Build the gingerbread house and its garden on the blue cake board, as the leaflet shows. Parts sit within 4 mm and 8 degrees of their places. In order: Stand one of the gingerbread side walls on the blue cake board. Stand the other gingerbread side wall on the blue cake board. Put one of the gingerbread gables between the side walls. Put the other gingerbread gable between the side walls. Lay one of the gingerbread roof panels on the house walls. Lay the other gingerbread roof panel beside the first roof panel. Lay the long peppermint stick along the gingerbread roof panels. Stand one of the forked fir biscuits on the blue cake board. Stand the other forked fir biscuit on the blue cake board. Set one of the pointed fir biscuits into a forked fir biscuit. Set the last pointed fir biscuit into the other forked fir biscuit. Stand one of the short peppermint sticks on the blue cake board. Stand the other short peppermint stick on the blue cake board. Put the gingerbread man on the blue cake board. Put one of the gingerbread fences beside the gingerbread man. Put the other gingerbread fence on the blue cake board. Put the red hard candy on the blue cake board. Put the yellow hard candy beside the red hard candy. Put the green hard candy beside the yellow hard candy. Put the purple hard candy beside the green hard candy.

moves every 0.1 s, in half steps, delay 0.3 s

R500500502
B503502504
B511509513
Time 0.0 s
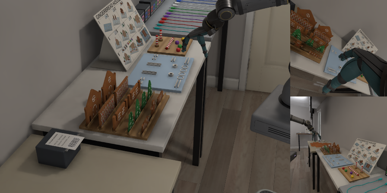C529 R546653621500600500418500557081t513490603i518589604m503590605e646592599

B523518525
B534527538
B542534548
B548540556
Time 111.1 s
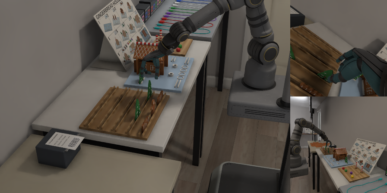C529 R502681628493598481406500533038t512506606i516576607m504539586e600607652

hold
hold
hold
hold
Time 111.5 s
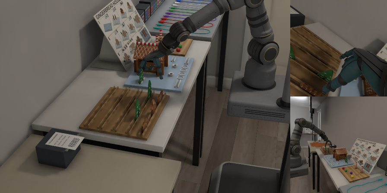C529 R502681628493598481406500533060t513490603i513589604m505536563e600607652

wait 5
R500500502t500511502i500488502
Rt500516502i499483502
R500502502t500515501i500484501
R500504502t500511500i500488500
R500506502t500510500i500489500
Rt500513500i500488500
R500504502500502500500t500511500i500488500
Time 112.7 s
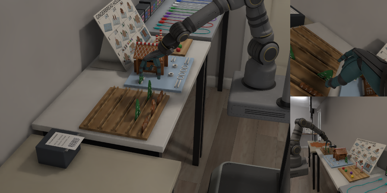C529 R502681628493598481406500533039t513503605i512574605m505536563e600607652

R500504502t500510500i500494500
R500506502t500499500i500498500
Rt501504499i501494499m500501499
R499504504t500503500i500497500m500501500
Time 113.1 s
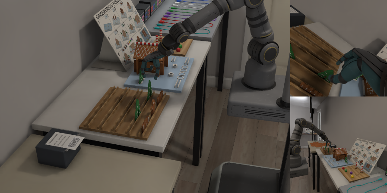C529 R502682628493598480406500534019t513516605i513560606m505536563e600607652

R500504502t500503499i500498499
R500506502t500507499i500495499m500500498
Rt500501500i500499500m501500500
R500504502t500504499i500496499m500500499
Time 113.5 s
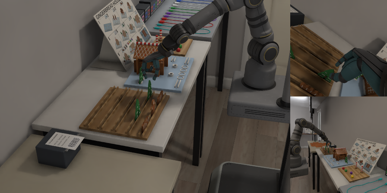C529 R502683628493598481406500534012t513521604i513554605m505537562e600607652

R500504502t500499501i500503501m500500501
R500504502
R500504502
R500504502
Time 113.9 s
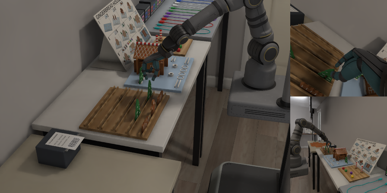C529 R501684628493598481406500534007t513524604i513552605m505537562e599607652

R500504502t500502500i499499500
R500504502
R500506502t500504500i500497500
R500510502t500506500i501494500
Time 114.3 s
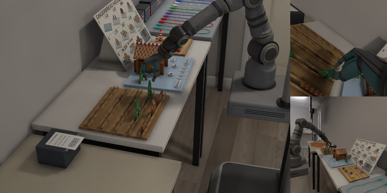C529 R501685628493598481406500534010t513524605i513555606m505537562e599607652

R500514502t500506500i501494500
Rt500506500i501494500
R500506500t500506500i501494500
Ri501494499
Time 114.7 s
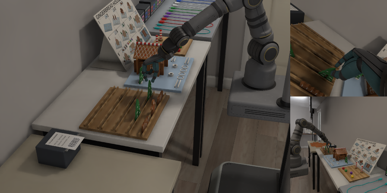C529 R501686628493598481406500534004t513527605i513552606m505537562e599607651

Rt500504498i500495498
Rt501508496i501492496m500500497
R500500502i501493497
R500490502t501510497i502491497
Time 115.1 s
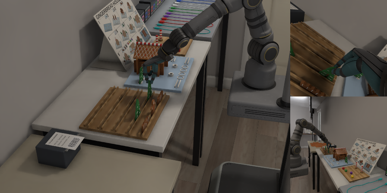C529 R502688628493598481406500534000t513532606i514547606m505537562e598608651

R501478504i501491498m500500497
R504460513498504500500
R512448524498512500500
R523440546500524500500t501508498m500500497
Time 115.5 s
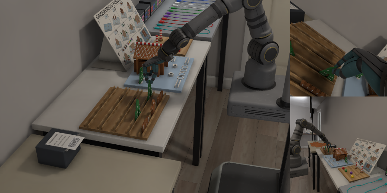C529 R502688628493598481406500534000t513533604i514547606m505537559e598608651

R535440569500534500500
R543440584500542500500
R546442591500544498500
R548444591500546498500
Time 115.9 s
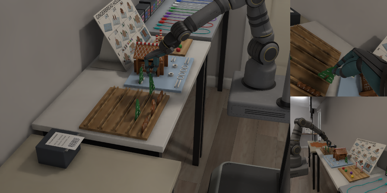C529 R503680632491598480408500540000t513533605i513547606m505537557e603606653

R545446593500546498500
R545446593500546498500
R543446594500546498500
R535446593500546498500
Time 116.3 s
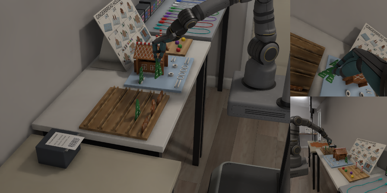C529 R511669646487598483421500562000t513532605i513546606m505537555e613603658

R527448596500548500500
R516448600502548500500
R505448602502546500500
R493448604500546498500
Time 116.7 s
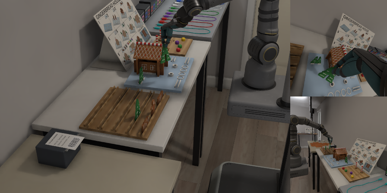C529 R519660663483598487441501581000t513532605i513546606m505537555e621603662

R482448607500546498500
R474452609500546498500
R468456610502546500500
R466466610502544500500
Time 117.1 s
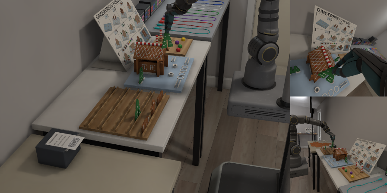C529 R520651680480598492467501594000t513532605i513546606m505537555e619603662

R464478606502544500500
R470494596500540500500
R474508583500534500500
R478524571500528500500
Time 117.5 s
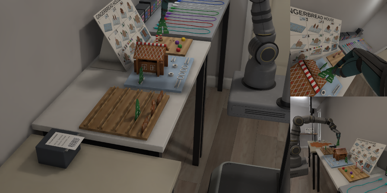C529 R515643699480598498494501600000t513532605i513546606m505537555e606604661

R480538561502526500500
R484552550502522500500
R487562540502518500500
R491568529500512500500
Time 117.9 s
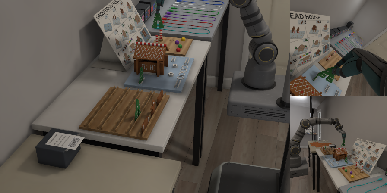C529 R511643715480598502516501599000t513532605i513546606m505537555e592610663

R494572523500508502500
R496572513
R499570508500502500500
R497556504500502500500
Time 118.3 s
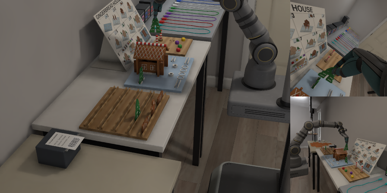C529 R508653723481598505528500596000t513532605i513546606m505537555e585614665

R500542502
R500522502
hold
hold
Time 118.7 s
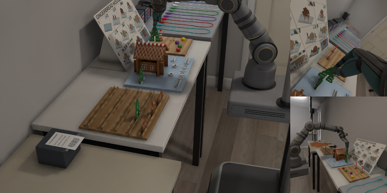C529 R508666725481598505530501595000t513532605i513546606m505537555e583615664

hold
R500500500502500500500
R500502498506500499500
R501508496510500500500
R501516496512500500500
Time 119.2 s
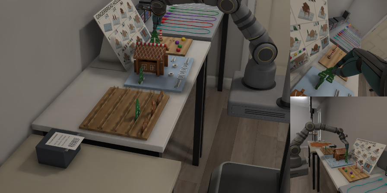C529 R508669725480598506530501595000t513532605i513546606m505537555e583615664

R502532498510500500500
R502546500
R502548500
R500540500
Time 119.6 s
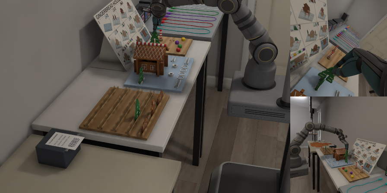C529 R508670724480598510530496595000t513532605i513546606m505537555e583615663

R500530500
R500526500
R500530502
R500536502
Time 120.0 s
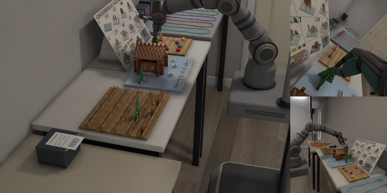C529 R508678724481597513530493595000t513532605i513546606m505537555e582616662

R500536502
R500530500
hold
hold
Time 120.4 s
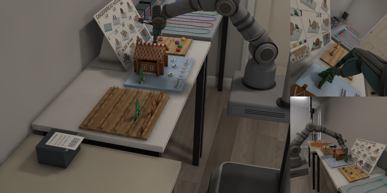C529 R508683724481597513530493595000t513532605i513546606m505537555e580617662

hold
R500502502
hold
Rt501506498i501493498
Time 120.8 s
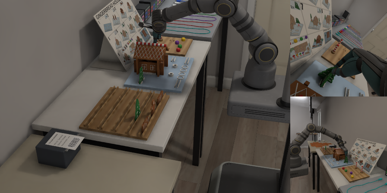C529 R508687724481597513530493595000t513533605i513546606m505537555e579618661

Rt500502499i500498499
Rt500499500i500501500
Rt500499500i500501500
Rt500498500i500501500
Rt500497500i500502500
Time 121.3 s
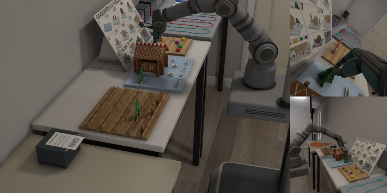C529 R508687724481597513530493595000t513532605i513547606m505537555e579618661

Rt500493500i499505499m500500501
Rt500492500i499505499m500500504
Ri500503499
Rt500498500m500500503
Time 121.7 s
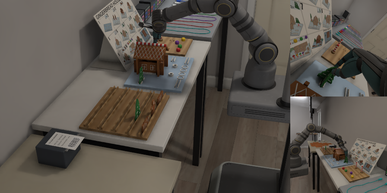C529 R508687724481597513530493595000t513531605i513549606m505537555e579618661

R500496500t500499500i500502500m500501503
R500488500t500499500m500500502
R500476500m500500502
R500452500
